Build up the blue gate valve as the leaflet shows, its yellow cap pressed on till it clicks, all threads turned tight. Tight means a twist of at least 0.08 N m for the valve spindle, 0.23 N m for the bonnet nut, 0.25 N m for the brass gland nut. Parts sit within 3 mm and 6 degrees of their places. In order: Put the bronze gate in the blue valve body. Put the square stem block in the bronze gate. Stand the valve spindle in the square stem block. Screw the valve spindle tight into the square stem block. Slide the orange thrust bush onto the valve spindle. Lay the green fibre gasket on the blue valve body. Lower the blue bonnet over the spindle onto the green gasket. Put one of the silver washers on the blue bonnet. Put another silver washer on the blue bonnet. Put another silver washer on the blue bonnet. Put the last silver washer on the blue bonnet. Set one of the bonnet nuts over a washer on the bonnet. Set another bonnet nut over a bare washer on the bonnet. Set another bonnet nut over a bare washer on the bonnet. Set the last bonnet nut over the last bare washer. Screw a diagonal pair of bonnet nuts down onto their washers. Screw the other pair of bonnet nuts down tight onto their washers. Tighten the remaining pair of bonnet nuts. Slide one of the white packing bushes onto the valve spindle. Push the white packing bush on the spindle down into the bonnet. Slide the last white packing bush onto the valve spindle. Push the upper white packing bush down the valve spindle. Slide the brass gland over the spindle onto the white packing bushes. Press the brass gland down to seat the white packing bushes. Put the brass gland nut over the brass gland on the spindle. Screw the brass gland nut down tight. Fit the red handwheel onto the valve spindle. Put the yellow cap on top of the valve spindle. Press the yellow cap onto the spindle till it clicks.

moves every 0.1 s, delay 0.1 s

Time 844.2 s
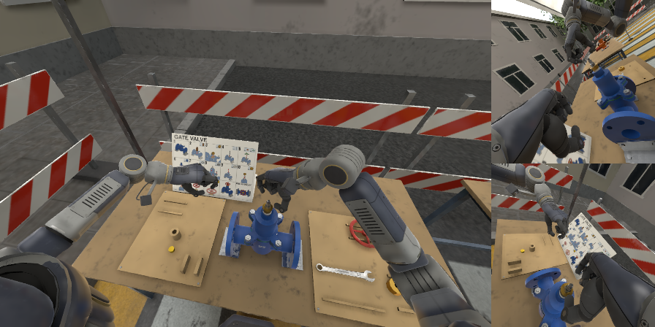C545 R518613325480597486442500582029t516516607i516578608m506543574r490540566l478539560e592610273 L470629346544589509413545481013t518473607i517433607m506457574r490460566l478461559e390598271

Rt500478515i505521514m499540547
Rt499478508i507518506m501559537
Ri506509501m502547518
Rt498493499i503504499m502527502
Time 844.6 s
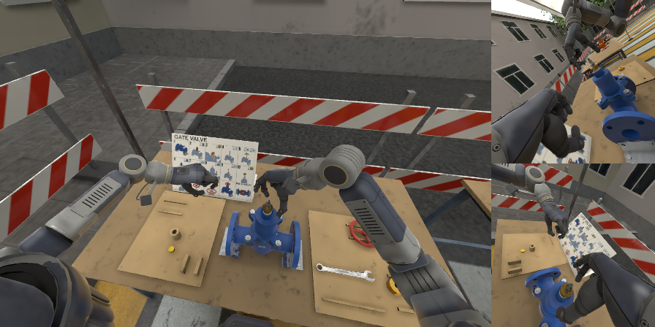C545 R518613325480597486442500582081t517495624i521602625m505579624r490540566l478539560e592610273 L470629346544589509413545481013t518473607i517433607m506457574r490460566l478461559e390598271

hold
hold
hold
Rt500508502i500494500m500492500
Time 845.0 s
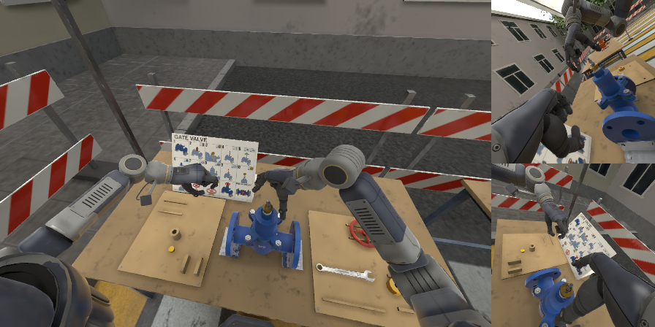C545 R518613325480597486442500582096t515488623i523602625m507606626r490540566l478539560e592610273 L470629346544589509413545481013t518473607i517433607m506457574r490460566l478461559e390598271

Rt500511502i500490500m500489500
Rt500512501m500489500
Rt500511500i501491500m500489500
Rt500509500i501489500m500488500
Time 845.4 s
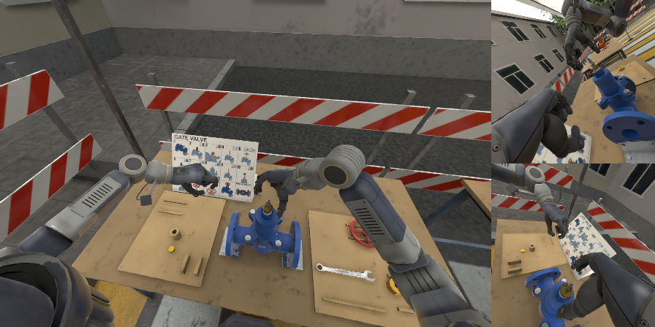C545 R518613325480597486442500582078t515500625i523592626m506594626r490540566l478539560e592610273 L470629346544589509413545481013t518473607i517433607m506457574r490460566l478461559e390598271

Rt500510500i500489500m500488500
Rt500510500i500490500m500488500
Rt500509500i500489500m500488500
Rt500509500i500488500m500487500
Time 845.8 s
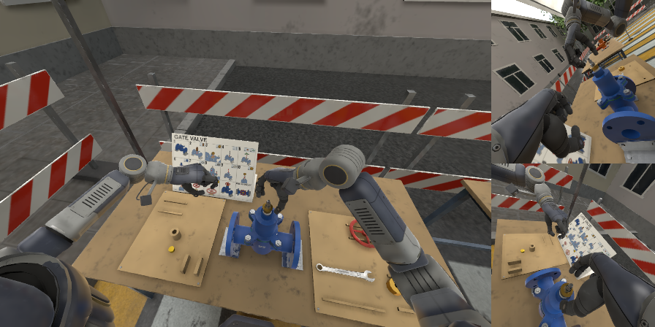C545 R518613325480597486442500582052t515512625i524579626m506579626r490540566l478539560e592610273 L470629346544589509413545481013t518473607i517433607m506457574r490460566l478461559e390598271

Rt500509500i500488500m500488500
Rt500510500i500493500m500494500
Rt500511499i500496499m500496499
Rt500504499i500496499m500496499l501500499
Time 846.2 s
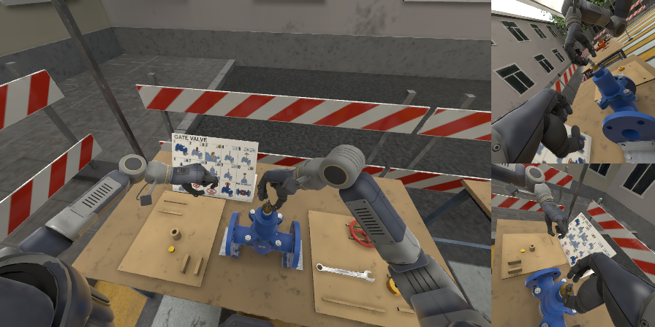C545 R518613325480597486442500582028t515523625i524566626m506566626r490540566l478539560e592610273 L470629346544589509413545481013t518473607i517433607m506457574r490460566l478461559e390598271

Rt500503500i500499500m500498500l501500500
Rt500502500i500499500m500499500
Rt500507498i499497499m500498499r500500498l500500498
Rt500502500i500501500m500501500r500500501l500499500
Rr500500501l500500501
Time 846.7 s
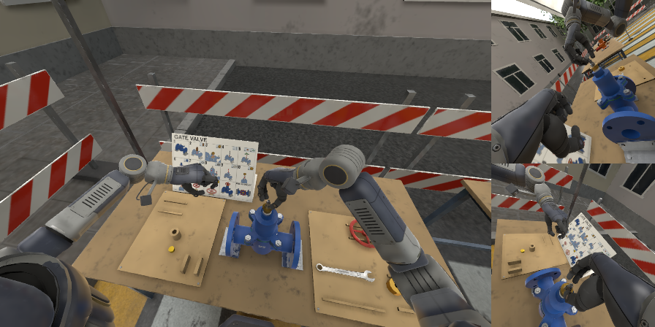C545 R518613325480597486442500582018t515530624i524563625m506563625r490540565l479539559e592610273 L470629346544589509413545481013t518473607i517433607m506457574r490460566l478461559e390598271

Ri500502501r500500501l500500501
hold
R501498498503504497500
R500496497507512492500
R499494496509517489500
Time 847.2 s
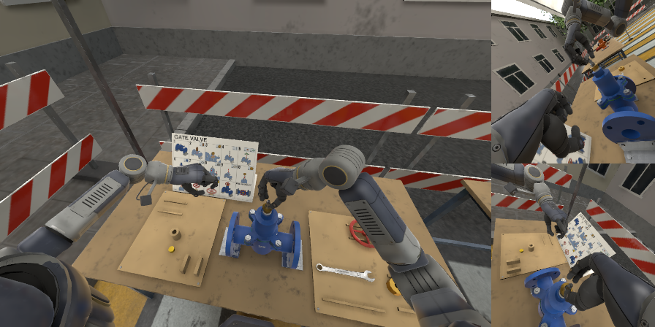C545 R518613325482598488444500583020t515530624i523564626m506565625r490540566l479539560e592610273 L470629346544589509413545481013t518473607i517433607m506457574r490460566l478461559e390598270

R499494497510518489500
R499498498508516491500
R500504498506512495500
R501507498504508498500
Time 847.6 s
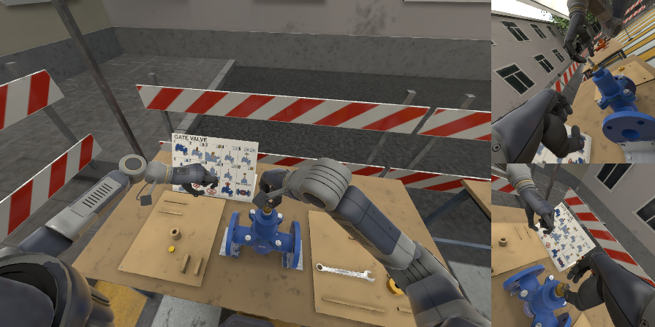C545 R518611325496600504467495594020t515530624i523564626m506565625r490540566l479539560e589607278 L470629346544589509413545481013t518473607i517433607m506457574r490460566l478461559e390598271

R501507498502505500500
R501505498
R501504498
R501504499
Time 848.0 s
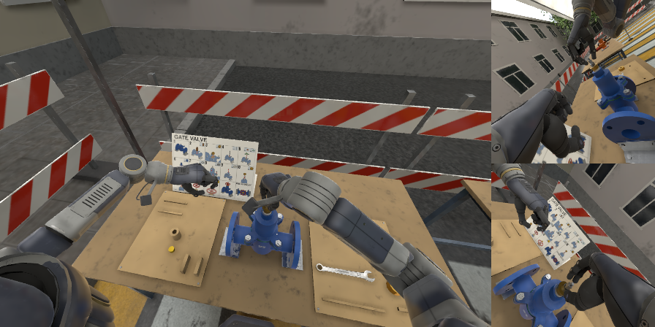C545 R518614325498600508475491597020t515530624i523564626m506565625r490540566l479539560e588609277 L470629346544589509413545481013t518473607i517433607m506457574r490460566l478461559e390598271

R501504499e503500498
hold
R501501499
hold
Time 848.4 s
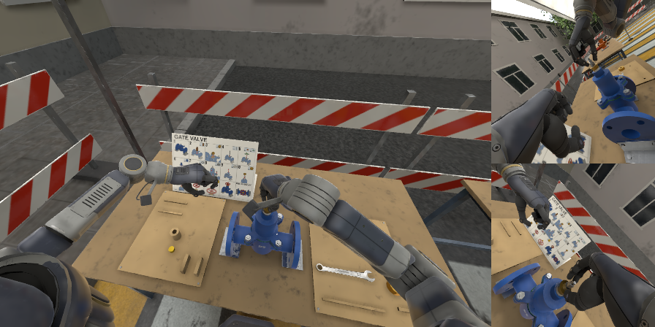C545 R518615325498600508475492596020t515530624i523564626m506565625r490540566l479539560e589609276 L470629346544589509413545481013t518473607i517433607m506457574r490460566l478461559e390598271

hold
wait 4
R500501498501501500500t500504499i500497499m500499499
R500502498t501515496i499492498m500494498r500500498l500500498
R500502498500500500500t500505499i500497499m500498499r500500499l501500500
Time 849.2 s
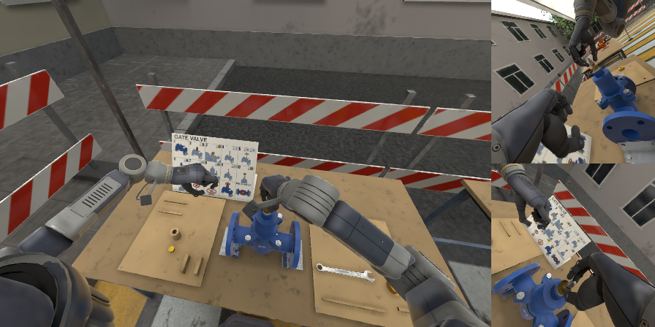C545 R518616325498600509476491597019t515530624i523564625m506564625r490540566l479539560e589610276 L470628346544589509413545481013t518473607i517433607m506457574r490460566l478461559e390598271

R501501499t501510497i500495499m499495499r500500498l500500499
R501502500t501505498i500498499m500499499r500501498l500501498
R501502500t501506498i500497499m500498499r500500497l500500497
R501503500m500499500r500500497l501500498
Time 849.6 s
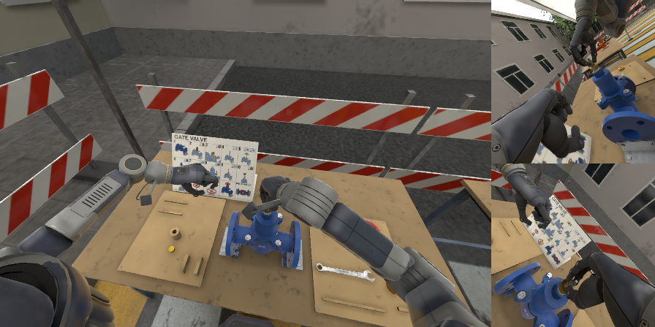C545 R518617325498600509476491597008t515537623i523559624m506560623r490540564l478539558e589610275 L470628346544589509413545481013t518473607i517433607m506457574r490460566l478461559e390598271

Rr500501497l501501498
R501504500t500506498
R501505500t501507498i499496499m500498499
R501505500t501509498l500500499
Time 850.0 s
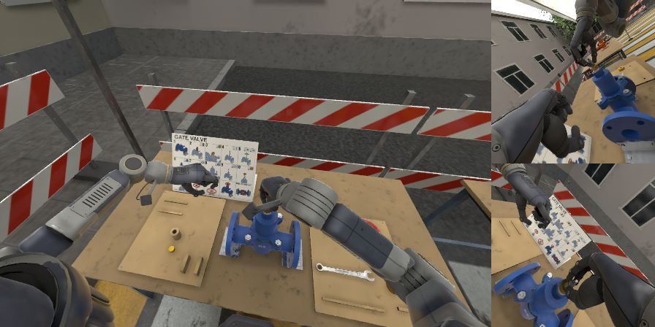C545 R518617325498600509476491597008t516536623i524559624m506559624r490541560l479540555e589611275 L470628346544589509413545481013t518473607i517433607m506457574r490460566l478461559e390598271

R501506500i499495499r500501498
R501506500t501511497m500498500l500500498
R501506500t501512496i499494498m500497500
Rt501513496i499493498r499501498l500501498
